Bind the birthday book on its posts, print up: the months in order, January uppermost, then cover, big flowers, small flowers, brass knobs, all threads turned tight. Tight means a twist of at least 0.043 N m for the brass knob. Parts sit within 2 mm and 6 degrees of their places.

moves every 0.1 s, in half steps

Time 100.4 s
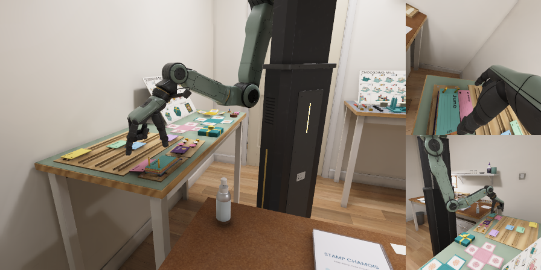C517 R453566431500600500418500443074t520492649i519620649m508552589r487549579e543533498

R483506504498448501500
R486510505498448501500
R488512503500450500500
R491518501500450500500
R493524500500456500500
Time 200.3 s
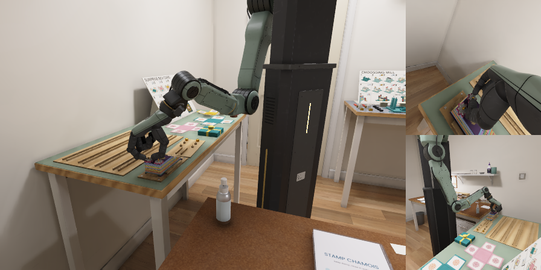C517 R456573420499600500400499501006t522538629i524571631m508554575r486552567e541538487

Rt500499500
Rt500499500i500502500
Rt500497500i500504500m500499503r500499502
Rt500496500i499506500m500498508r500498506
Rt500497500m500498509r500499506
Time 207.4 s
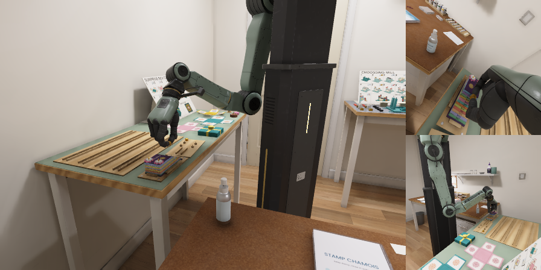C517 R467567436499600501464501407002t522540628i525570630m508553576r486551567e547541503

R466498414497470499500
R467498416497476499500
R473504432498484501500
R481512455
R489512476
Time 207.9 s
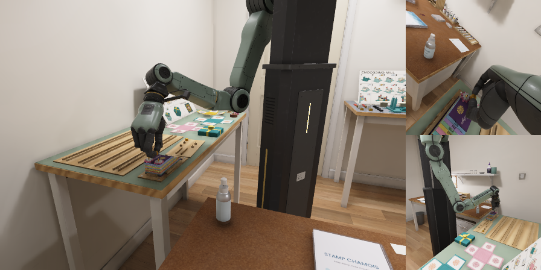C517 R461569417499600501479501402002t522540628i525570630m508553576r486551567e532537492

R495506493
hold
hold
R508502497497500499500
R514504495
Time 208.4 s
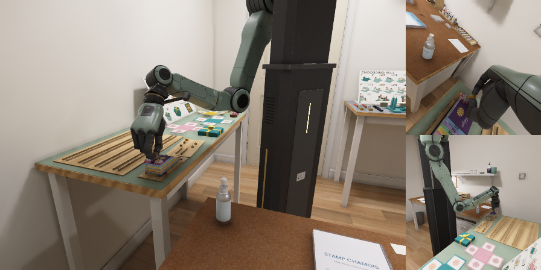C517 R461569416500600500479499402002t522540628i525570630m508553576r486551567e532537492

R514504495499502498500
R509506496
R505508497500500500500
R502508499
R500508500
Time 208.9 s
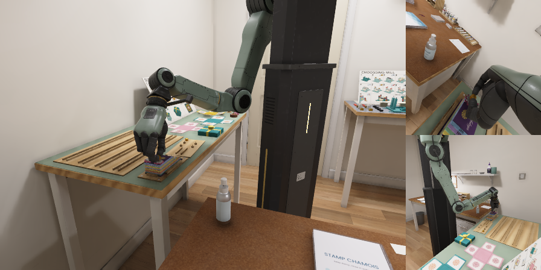C517 R463571416500600499478499402002t522540628i525570630m508553576r486551567e534537492

R499508503
hold
R500502500
hold
hold
R500500500500512500500
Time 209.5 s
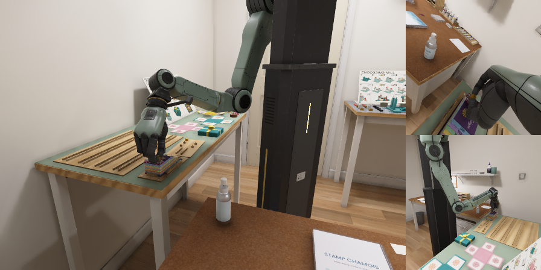C517 R463572416500600499477499403002t522540628i525569630m508553576r486551567e534537492

R500500500500526500500
R501500502500542500500
R501500502500554500500
R501502502500560500500
R501500502501560502500
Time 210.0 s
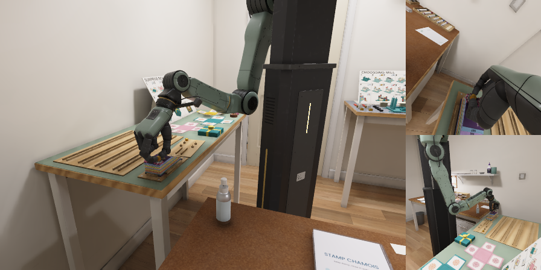C517 R463572416500600499436500423002t522540628i525569630m508553576r486551567e542540495

R501500502499560503500
R501500502499560503500
R501500502500560500500
R501502502500562500500
R503500501501562502500
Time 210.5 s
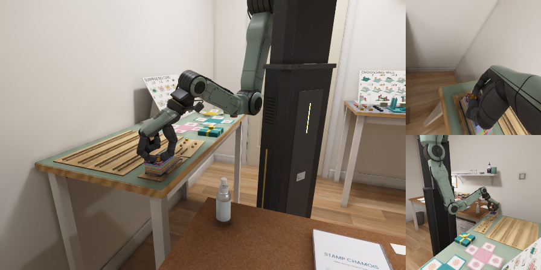C517 R463572417499600498406499466002t522540629i525569630m508553576r486551567e546540493

R503500501503560501500
R503500501502560499500
R503500501500560500500
R503500501500560500500
R502500499502556499500
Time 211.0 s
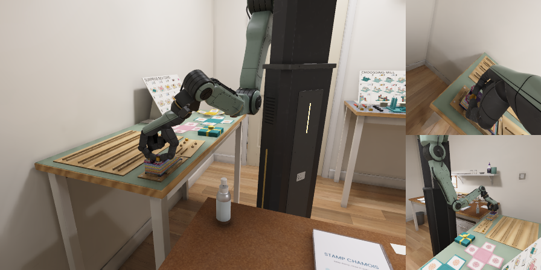C517 R464572417498600499404499529002t522540629i525569630m508553576r486551567e543538484

R500500500502534499500
R500500500502512499500
hold
Ri500497499m500501500
Rt500502499i500498500m500500501r500500501
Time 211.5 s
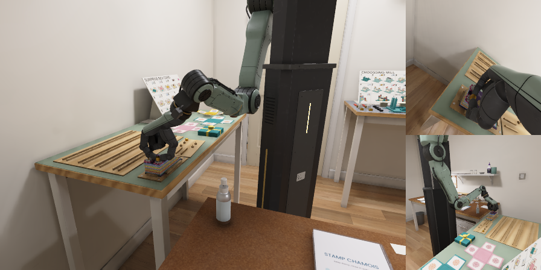C517 R464572417498600500408499539002t522540629i524569630m508554576r486551567e541536479

Rt500501500i500499500m500500501r500500501
Rt500499500i500500499m500499500r500500499
Ri500501500m500500499r500500499
Rt500499500i500501500
Rt500499500i500502500
Rt500497500i500504500
Rt500493500i499508500m500499504r500499504
Rt500495500m500499507r500497507
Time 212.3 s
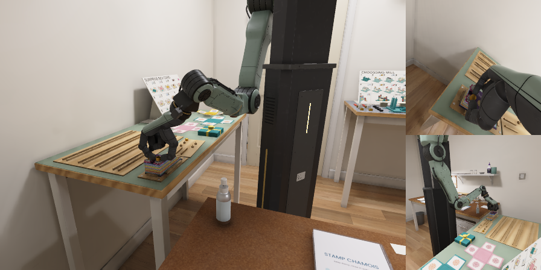C517 R464572417499600500408499539008t522536629i524573630m508553576r486551567e541536479

Rt500499500m500501508r500498509
R501498502m500500507r500499507
R502484506m499500507r500500505
R504470517r500500503
R510474546
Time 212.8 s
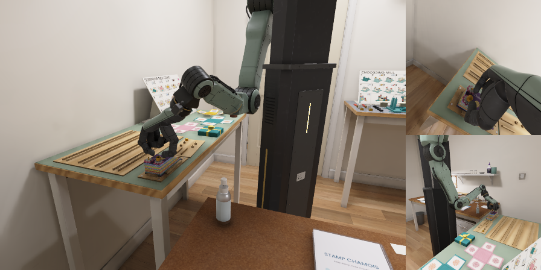C517 R464570418498600500408499539012t522534629i523578630m508553587r486548578e541536480

R514488578m500500501r500500501
R518500594m500500501
R519502599
R520504600502498499500
R519504599
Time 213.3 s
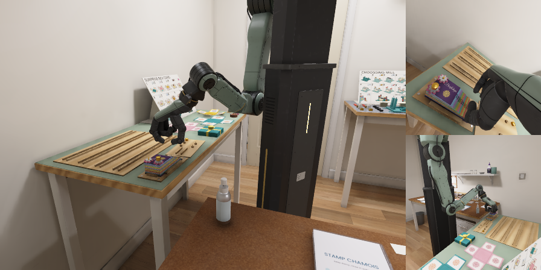C517 R469567444499600499407499538012t522534629i523579630m508552589r486548579e551541498

R519504599
R519502599
R519502599
R518504597
R519504599503498501500
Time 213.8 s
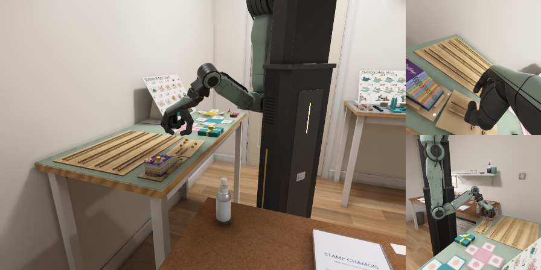C517 R474568471499600499407500537012t522534629i523579630m508552589r486548579e567542515

R520504597
R520504597
R518506594500500500500
R515520579
R512536560
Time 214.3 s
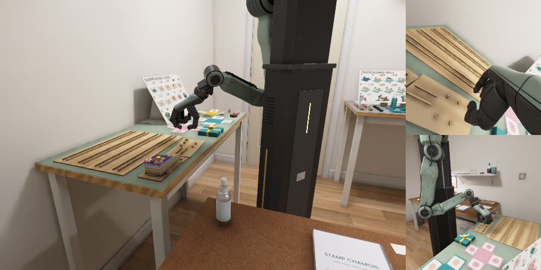C517 R479571497500600499407500536012t522534629i523579630m508552589r486548579e586539519

R505542533
R501538512
R499522503
hold
hold
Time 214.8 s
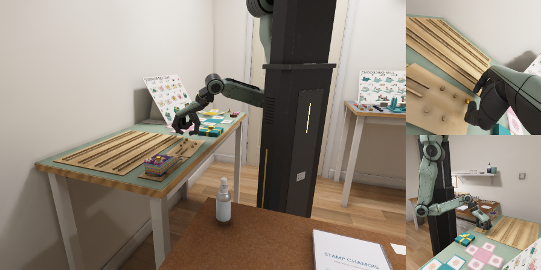C517 R480578502500600500407500536012t522534629i523579630m508552589r486548579e591538519

hold
R499510498
R499522498502500499500
R500526500
R500522500
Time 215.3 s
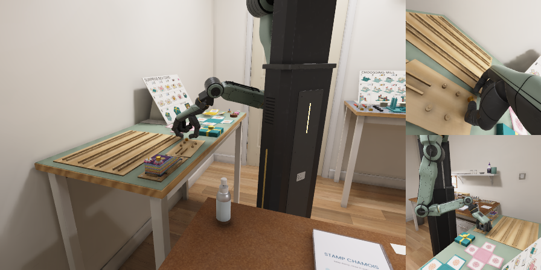C517 R480583502500600500407500536012t522534629i523579630m508552589r486548579e591538519

R500520500
R500516500
hold
Rt501500500
Ri500500501
hold
Rt500502500
R502504499t500505500i500496501
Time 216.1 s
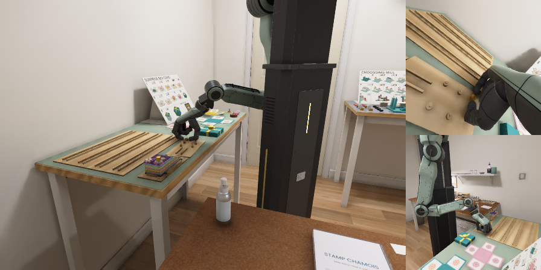C517 R480585502500600500407499536012t522534629i524578630m508552589r486548579e592537519

hold
Ri500496501
Ri500496501
Rt500501500i501496501
Rt500501500i501495500
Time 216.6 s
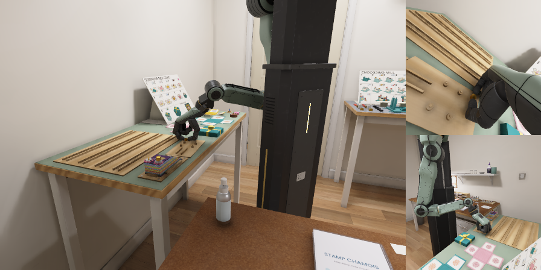C517 R480585502499600500407499536004t522539629i524573630m508552589r486548579e592537519

Rt500502500i501495500
Rt500499500i499500500
Rt500502498i500499499m500500498r500500499
R500502500t500503498i500498499m500500496r500500496
R500492500
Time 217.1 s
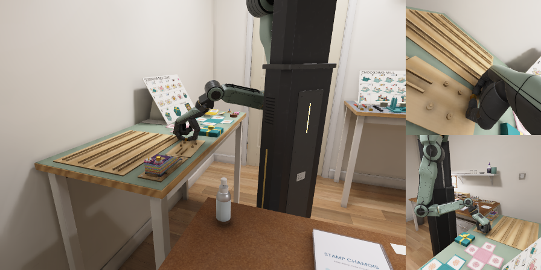C517 R480585501500600500407500536002t522540628i524570630m508553587r486548578e592538519

R500478500t500504499i500496499m500500496r500500496
R500460500t501504499m500500496r500500497
R501446497500498500500r500501497
R497440488500488500500m500500496r500501497
R490440475500476500500m500500496r500501497
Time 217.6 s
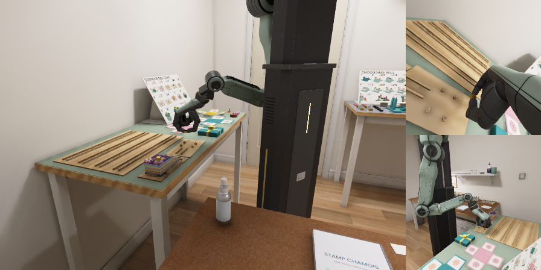C517 R480574500499600500405499532002t522540628i524570630m508553582r486549572e590538519

R481458448500464500500i501496498r500501497
R473482424501454497500m500500497r500501497
R470494414501448497500
R469498412500444500500m500501498r500501498
R470500417498442501500
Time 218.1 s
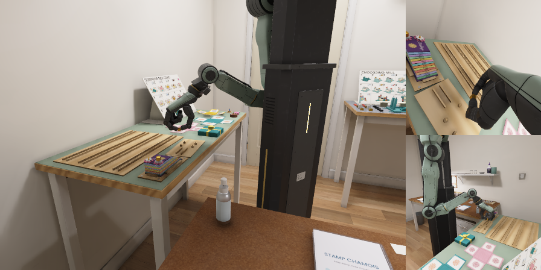C517 R473568481500600502401500489002t522540628i525570630m508553577r486551568e577541516

R472500420497442499500
R473500422497442499500
R471500423497442499500
R471500423497442499500
R472500420497442499500
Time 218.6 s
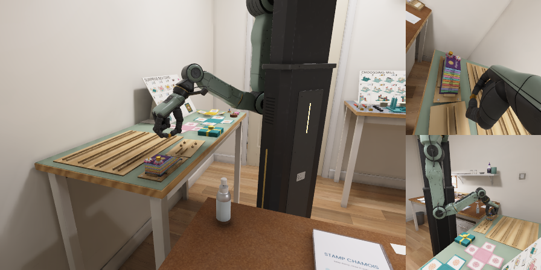C517 R465567459499600501422500438002t522540628i525570630m508554576r486551567e560543510

R471500418497442499500
R470500414499442498500
R468500410499446498500
R468500410497450499500
R468498410497456499500
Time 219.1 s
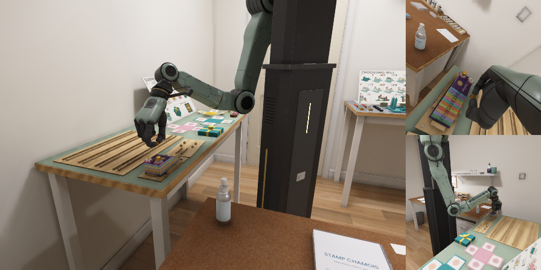C517 R457567435500600501464501407002t522540628i525570630m508554576r486551567e537539499

R470500417497468499500
R479508437498484501500
R487514460498496501500
R495510482
hold
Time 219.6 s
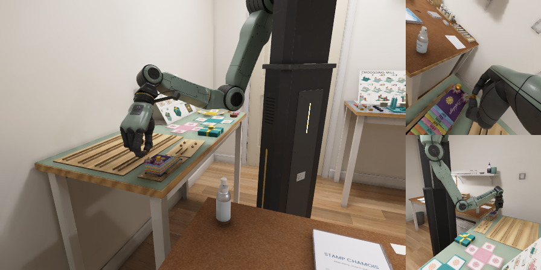C517 R452569420499600501479500402002t522540628i525570630m508554576r486551567e526535491

hold
R508502497499500498500
R514502495
R514504495
R509506496
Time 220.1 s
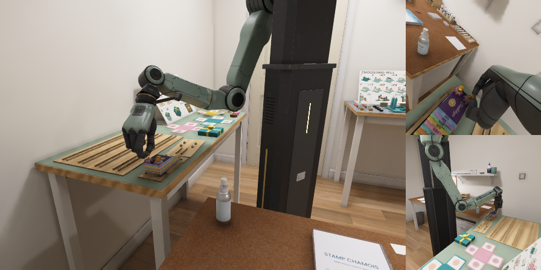C517 R454570419500600500479500402002t522540628i525570630m508554576r486551567e528535491

R504508499
R501508502
R500508500
R500508500
R500506500
